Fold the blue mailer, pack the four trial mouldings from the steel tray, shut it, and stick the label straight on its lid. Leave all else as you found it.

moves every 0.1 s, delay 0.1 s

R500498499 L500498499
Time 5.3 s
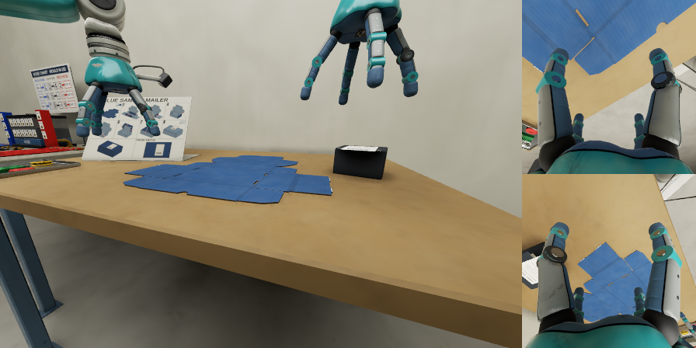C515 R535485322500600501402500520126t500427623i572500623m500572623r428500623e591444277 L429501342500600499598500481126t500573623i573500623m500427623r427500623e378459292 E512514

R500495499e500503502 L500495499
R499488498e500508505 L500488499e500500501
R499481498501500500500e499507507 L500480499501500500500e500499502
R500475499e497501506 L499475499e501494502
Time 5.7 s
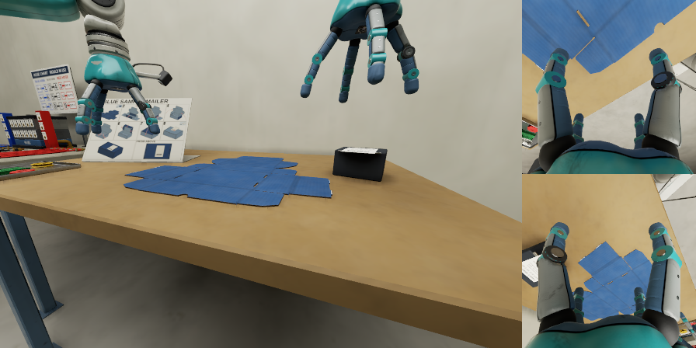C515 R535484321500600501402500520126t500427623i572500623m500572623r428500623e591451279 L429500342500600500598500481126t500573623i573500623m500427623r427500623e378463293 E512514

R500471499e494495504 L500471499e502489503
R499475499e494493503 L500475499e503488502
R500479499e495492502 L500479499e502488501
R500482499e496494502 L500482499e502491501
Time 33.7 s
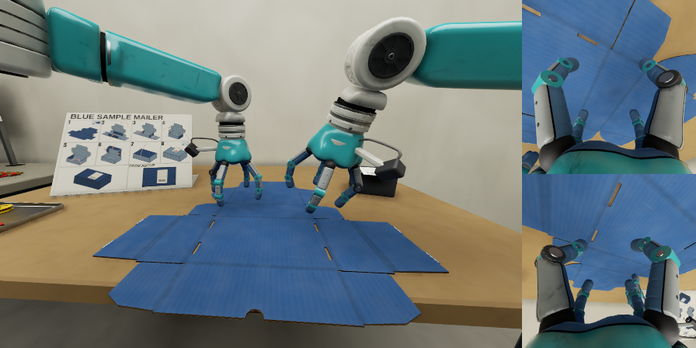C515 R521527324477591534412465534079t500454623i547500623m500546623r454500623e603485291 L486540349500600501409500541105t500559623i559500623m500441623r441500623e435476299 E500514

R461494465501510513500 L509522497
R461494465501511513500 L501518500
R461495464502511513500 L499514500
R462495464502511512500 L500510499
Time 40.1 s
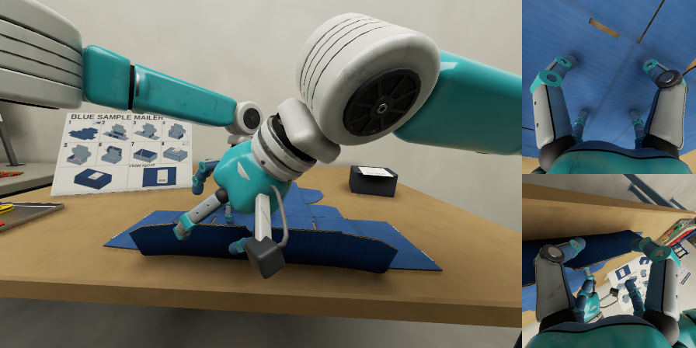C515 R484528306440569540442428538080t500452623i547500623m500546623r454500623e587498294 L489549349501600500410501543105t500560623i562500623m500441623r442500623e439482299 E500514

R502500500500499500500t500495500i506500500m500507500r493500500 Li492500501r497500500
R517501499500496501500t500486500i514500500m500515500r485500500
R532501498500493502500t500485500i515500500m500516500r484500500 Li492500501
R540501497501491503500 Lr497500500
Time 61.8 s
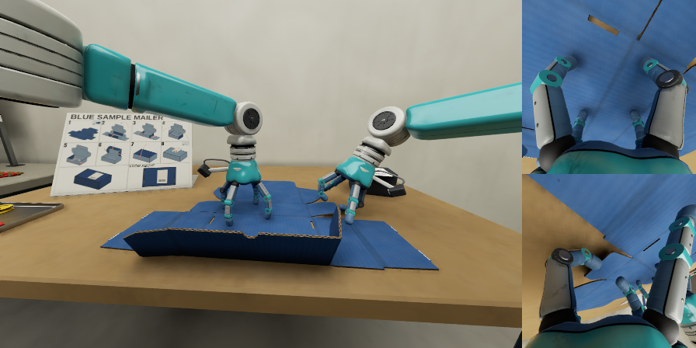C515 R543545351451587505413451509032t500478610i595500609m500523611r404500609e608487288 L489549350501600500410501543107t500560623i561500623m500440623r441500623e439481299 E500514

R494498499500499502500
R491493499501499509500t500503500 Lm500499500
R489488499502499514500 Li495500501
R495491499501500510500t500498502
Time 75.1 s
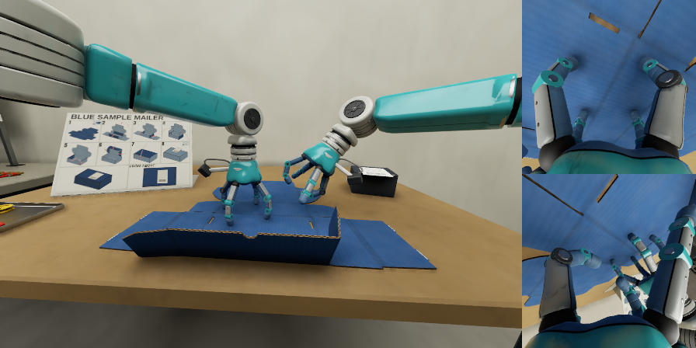C515 R517536354438578505422438508033t500477611i595500610m500523611r404500609e593490294 L489549349500600500410500543105t500560623i559500623m500442623r441500623e440481299 E500514

R482519501
R488518501 Li495500501
R493514501
R497507500 Lm500501501
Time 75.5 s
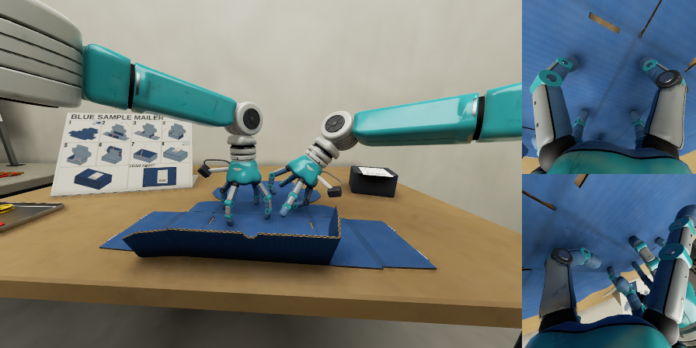C515 R510544354438578505422438507033t500477611i595500610m500523611r404500609e588494295 L489549349501600500410501543105t500560623i559500623m500442623r441500623e439481299 E500514

R501497500
R506487499 Li496500502
R513479499e514487499 Lm500500501
R520477498e520486496
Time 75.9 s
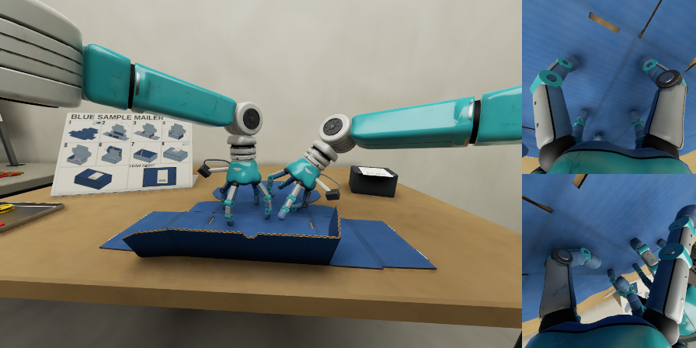C515 R511541354438578505422438507033t500477611i595500610m500523611r404500609e591491295 L489549349501600500410501543105t500560623i559500623m500442623r440500623e439481298 E500514

R525481498500500500500e522490494
R528487498e522493493
R529493497 Lm500499500
R530498497
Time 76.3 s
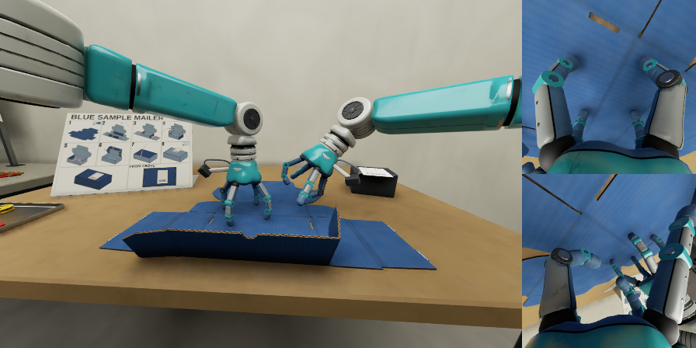C515 R522535353438578506422438507033t500477611i595500610m500523611r404500609e600488292 L489549349501600499410501543104t500560623i559500623m500442624r440500623e440481298 E500514

R533497496
R537488494 Lm500498500
R539484490500500497500
R537488484499500492500e525481487
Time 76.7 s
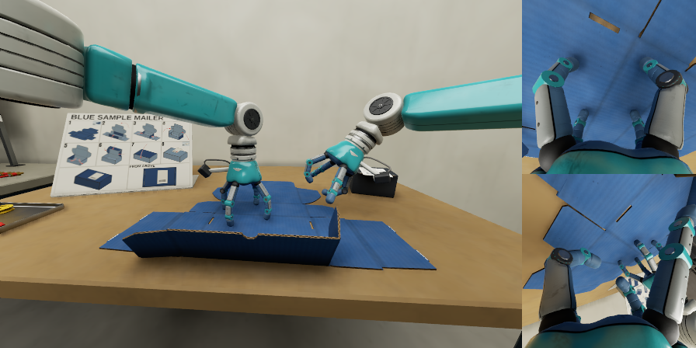C515 R539531350440579506421439507033t500477611i595500610m500523611r404500609e611486286 L489549349500600499410501543104t500560623i559500623m500442623r440500623e440481298 E500514

R532495480498500488500 Lm500497500
R527500479498500485500
R524503478498499484500 Li497500500
R523504478498499483500
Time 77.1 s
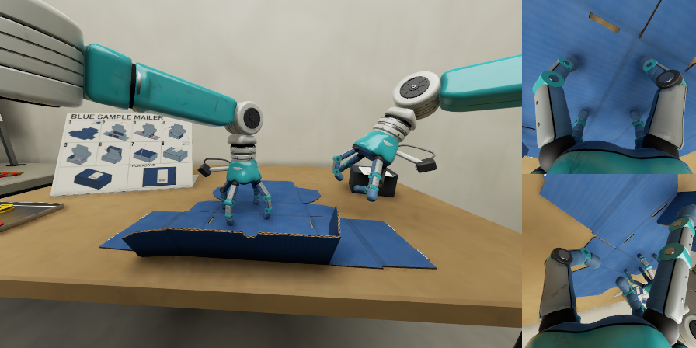C515 R551530343454589505411454508033t500477611i595500610m500523611r404500609e619478282 L489549349500600499410501543104t500560623i559500623m500442623r440500623e440481299 E500514

R523505478498500483500 Lm500496500
R523507477498500484500
R523514476499500487500
R520525476499500492500
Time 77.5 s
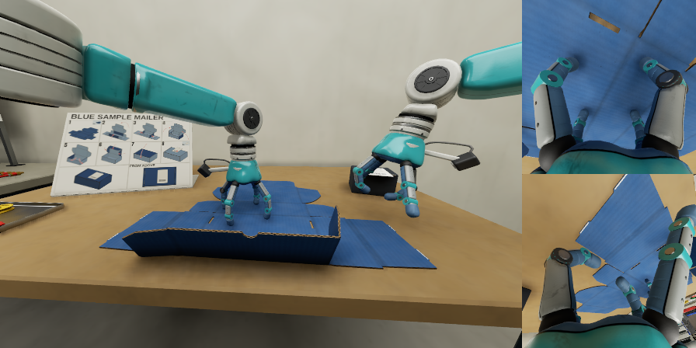C515 R561534333477597502403477509033t500477611i595500610m500523611r404500609e623474278 L489549349501600500410501543105t500560623i559500623m500442623r440500623e439481299 E500514

R514531481499500496500 Li497500501m500495500
R507529489e504509496
R502522496e500507500 Lr500500499
R500515499 Lm500495499r501500500
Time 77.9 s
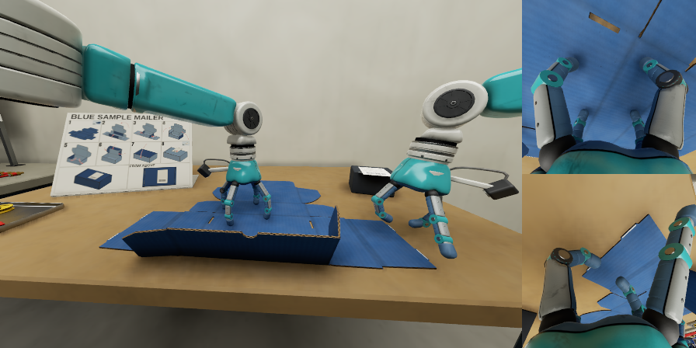C515 R566546326482598502402482510033t500477611i595500610m500523611r404500609e626477275 L489549349501600500410501543105t500560623i559500623m500441624r440500623e439482298 E500514

R499511500 Lm500495499r501500500
R499507501
R498504500
R496502500 Lm500499500
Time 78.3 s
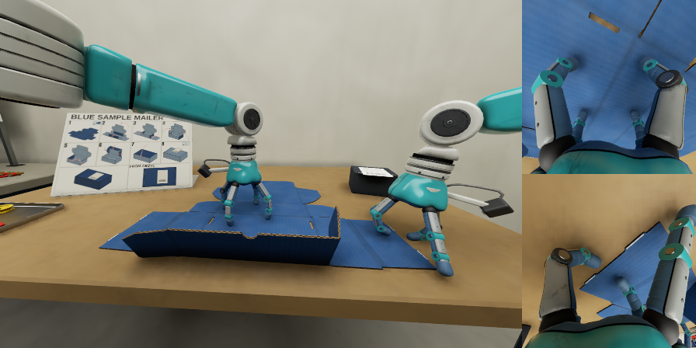C515 R566551326482598502402482509032t500478611i595500610m500523611r404500609e625479276 L489549349500600500410500543109t500560623i559500623m500438623r440500623e440481298 E500514

R493501500 Lm500502500
R491501501 Lm500503500
R492501500t500498502 Lm500504501
R495501500 Lm500504501r501500501
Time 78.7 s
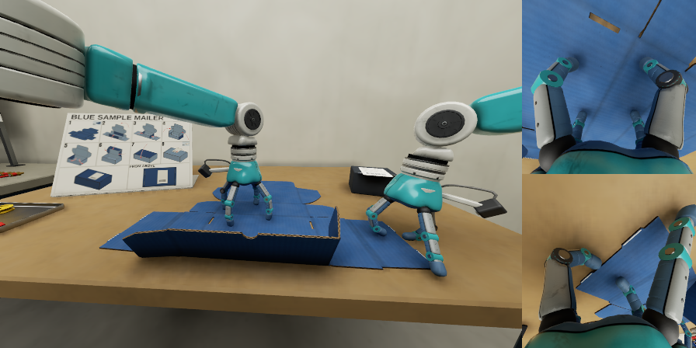C515 R564551327483598502402483510032t500478610i595500610m500523611r404500609e623480277 L489549349500600500410500543108t500560623i559500623m500438623r440500623e440481298 E500514

Lm500504501
hold
Lm500505501
R501501499t500499502
R507501499 Lm500505501
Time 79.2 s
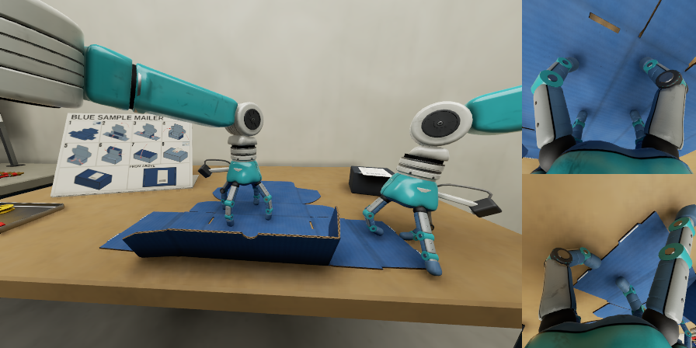C515 R563551327483598502402483509033t500477611i595500610m500523611r404500609e623480278 L489549350500600500410500543108t500560623i559500623m500439623r440500623e440481299 E500514

R510491499 Li498500502m500506501
R507471501
R495462509500500500500
R481474524500499498500t500500499 Li497500501m500505501
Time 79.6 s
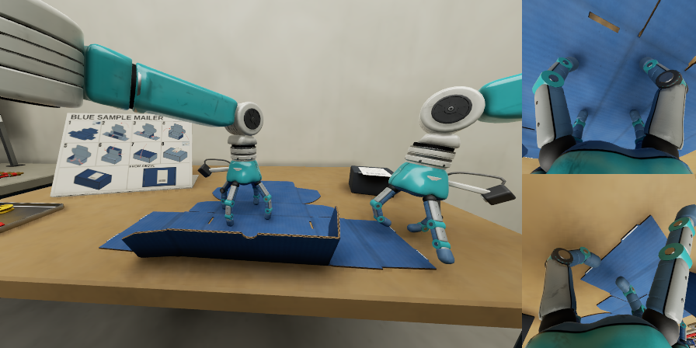C515 R565541328483598502402482509034t500476612i595500610m500523611r404500609e624475276 L489549350500600500410500543106t500560623i560500624m500441623r441500623e440481299 E500514

R472491535499499497500t500501499e464500531
R468499539499500497500e456502533
R468504539500500497500
R470511537501500497500
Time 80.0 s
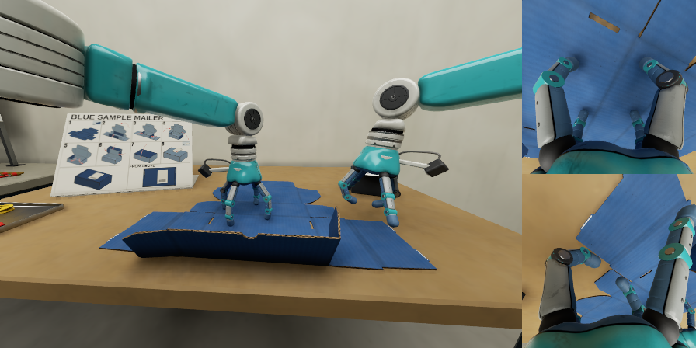C515 R552540343487599500401487509033t500477611i595500610m500523611r404500609e607477290 L489550349500600500410500543105t500560623i559500624m500441623r440500623e440482298 E500514

R476517529501500497500
R487520515 Li498500500
R496519504
R499516500 Lm500503500
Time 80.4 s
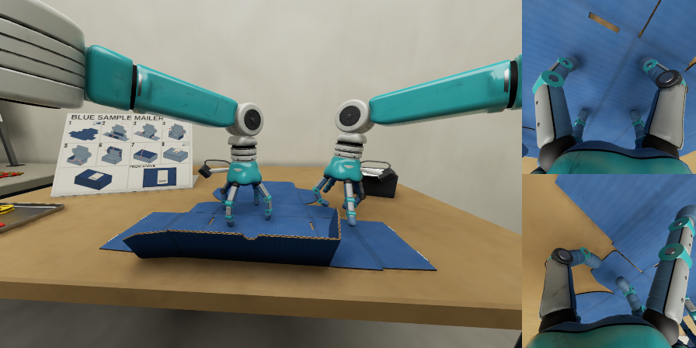C515 R545548351489599501401489509033t500477611i595500610m500523611r404500609e595483295 L489550349500600500410500543105t500560623i559500623m500441623r440500623e440482298 E500514

R499510500
R500507500
R500504500
hold
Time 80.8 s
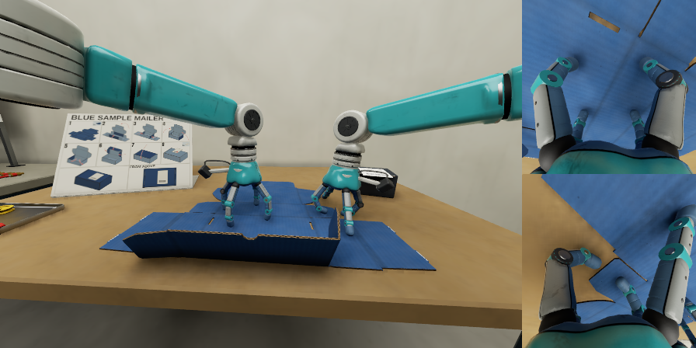C514 R545551351489599501401489509032t500478610i595500610m500523611r404500609e594484295 L489550350500600500410500543105t500560623i560500623m500441623r440500623e440482299 E500514

Rt500499501
R500502500 Lm500502501
hold
R499502500t500498502
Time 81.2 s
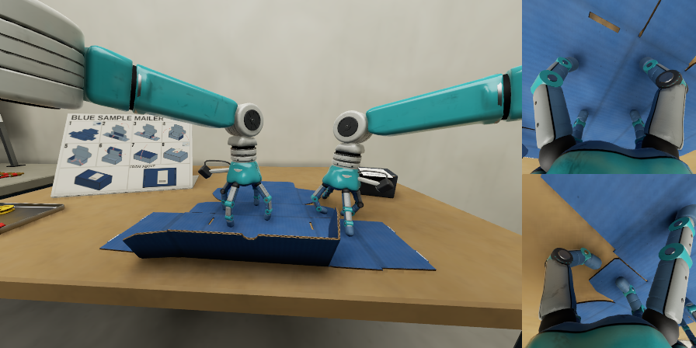C514 R545551351489599501401489509032t500478610i595500609m500523611r404500609e594485295 L489550350500600500410500543105t500560623i560500623m500441623r440500623e440482298 E500514

R496501501
R493501501
R491501501t500498502 Lm500501501
R492501500 Li497500501
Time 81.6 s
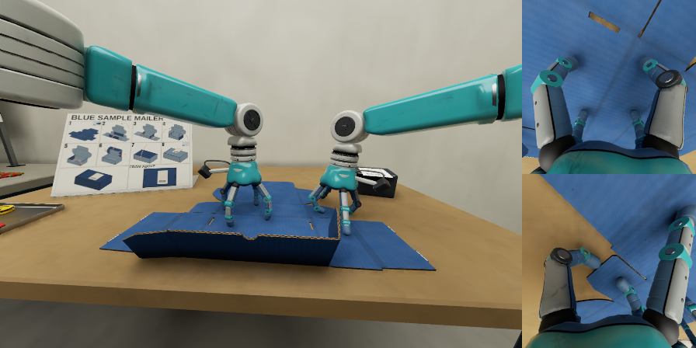C515 R543551352490599501401489509033t500477610i595500609m500523611r404500609e593485295 L489550350501600500410501543105t500560623i560500623m500441623r440500623e440482298 E500514

Rt500499503
hold
hold
R499500500500500509500 Lr501500500
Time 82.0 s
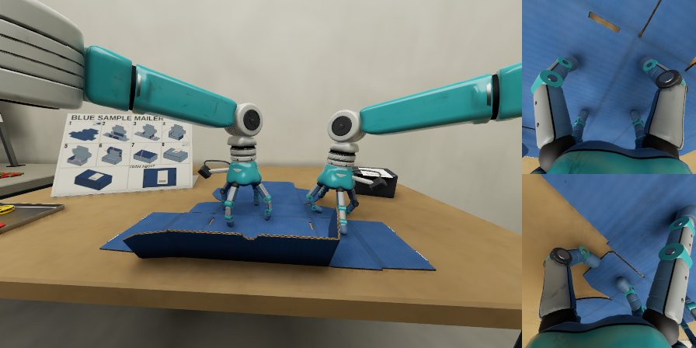C514 R542551352489599501401489509035t500475612i595500609m500523611r404500609e592485296 L489550350501600500410501543105t500560623i560500623m500441623r440500623e440482298 E500514

R499498500501500517500t500501501 Lm500500501
R500498499502500520500
R499498499502500520500t500502500
R499497499501499521500e521512489 Li497500501
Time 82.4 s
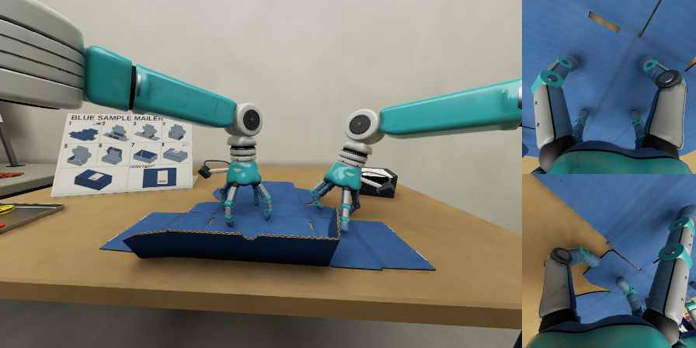C514 R542549352466594504407465509035t500474613i595500609m500523611r404500609e602489291 L489550350501600500410501543105t500560623i560500623m500441624r441500623e440482299 E500514

R500498499501499522500t500504499 Lm500499500
R499499499502500521500
R498499499502500521500t500504499
R497499499501499522500
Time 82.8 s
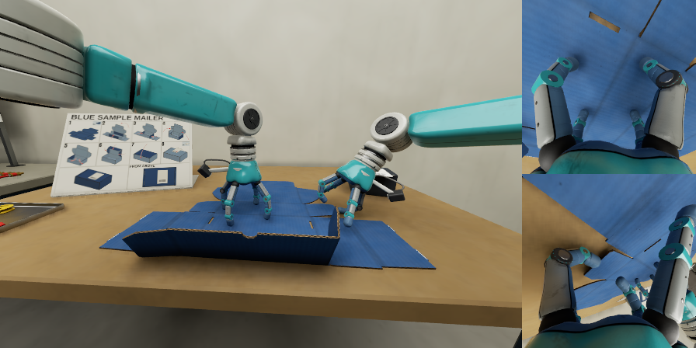C514 R543546352441580506420441507033t500477611i595500609m500523611r404500609e609494286 L489549350501600500410501543105t500560623i559500623m500441623r441500623e439482299 E500514

R497499499501499521500
R496500499501500514500 Lm500499500
hold
Rt500499502
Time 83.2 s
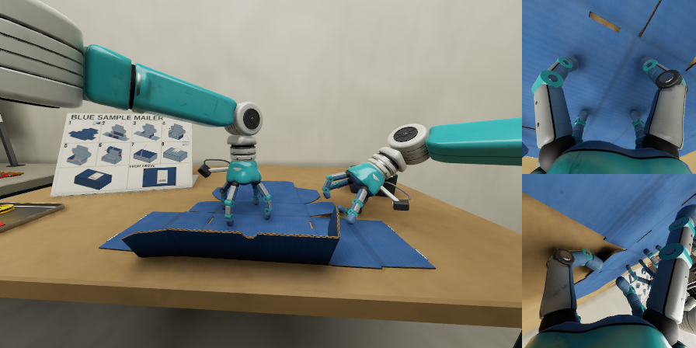C514 R544544352428569507432427506030t500480610i595500609m500523611r404500609e612499283 L489549350501600500410501543105t500560623i559500623m500441623r440500623e439481299 E500514

Rt500498503 Lm500498500
R494501499500499503500t500497503
R494497499501499509500
R494493499501499514500t500496503
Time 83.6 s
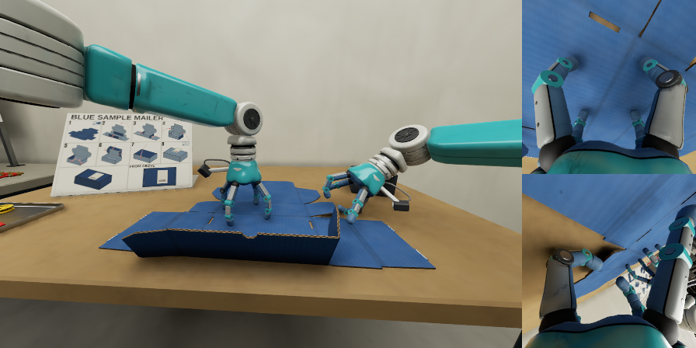C515 R544544352424565507435424506032t500478610i595500609m500523611r404500609e612501282 L489549350501600500410501543105t500560623i559500623m500441623r440500623e440481299 E500514

R492489499501500512500
R489486500500500506500
R489490500
Rt500500503 Li497500501m500498500
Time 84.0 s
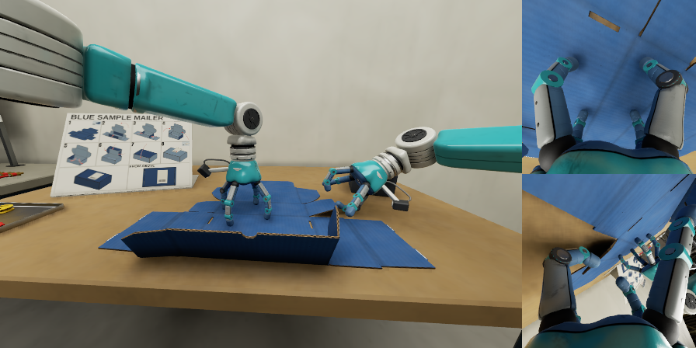C515 R541539352418557507443418505035t500475612i595500609m500523611r404500609e612502281 L489549349501600500410501543106t500560623i560500623m500440623r441500623e440481299 E500514

Rt500501500
Rt500501499
Rt500501498
hold
R502499500500500496500
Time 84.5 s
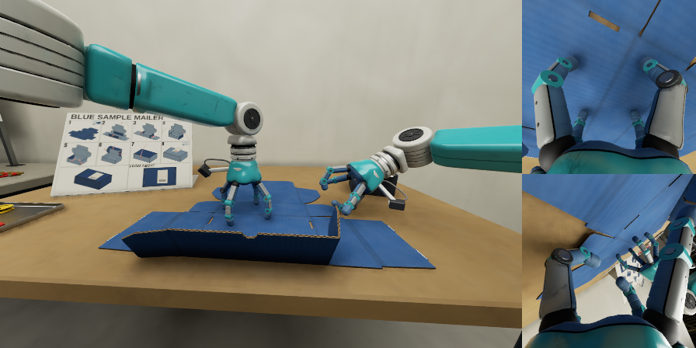C515 R541539352418557507443418505033t500476611i595500609m500523611r404500609e612503281 L489549349500600500410501543106t500559623i560500623m500440623r441500623e440481298 E500514

R504501499499499489500 Lr500500501
R506503499499499484500
R506503500499500483500e498478508
R506503500498500483500
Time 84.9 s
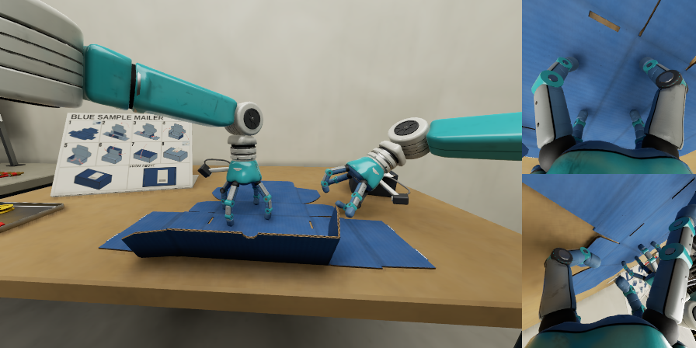C515 R543541352431572506428431506033t500476611i595500609m500523611r404500609e612496284 L489549349500600500410500543106t500559623i560500623m500440623r441500623e440481299 E500514

R506503501498500482500
R505505500498500482500 Lm500499500
R503505500499500483500
R501507500499499483500
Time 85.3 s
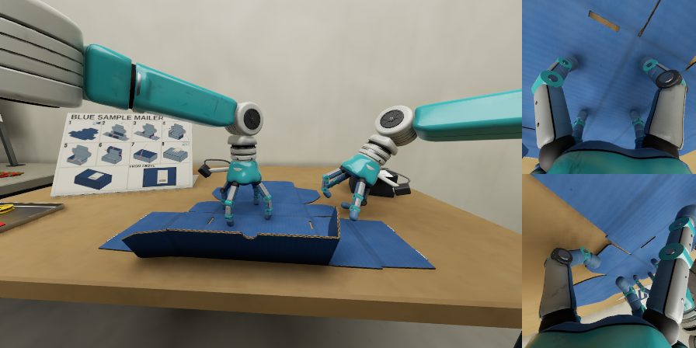C515 R546544352452588504413452507033t500476611i595500609m500523611r404500609e608489288 L489549349500600500410500543106t500559623i560500623m500440623r441500624e440481298 E500514

R499508501498499482500 Lr499500500
R497509501498500482500
R496511501499500483500 Lm500500499
R497511500499500486500
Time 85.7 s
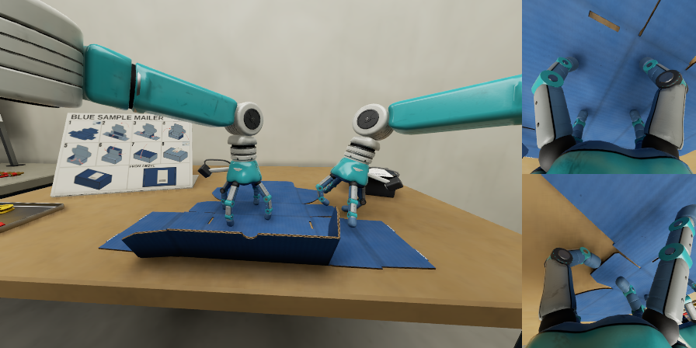C515 R545548352476597502403476508033t500476611i595500609m500523611r404500609e600485293 L489549349500600500410500543106t500559623i560500623m500440623r441500623e440481298 E500514

R499508500
R498504500 Lm500500501r499500499
R496502500 Lm500500501
R492501501
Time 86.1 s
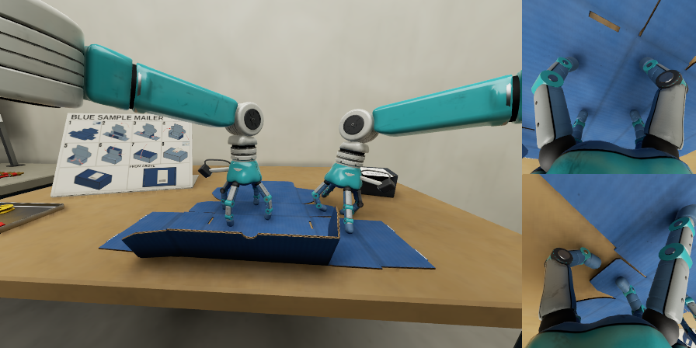C515 R544550352482598501402482508033t500477610i595500609m500523611r404500609e596486294 L489549349500600500410500543106t500559623i560500623m500440623r440500623e440481298 E500514

R492501501
R494501500 Lm500501500
Rt500499502 Lr500500501
Li496500501
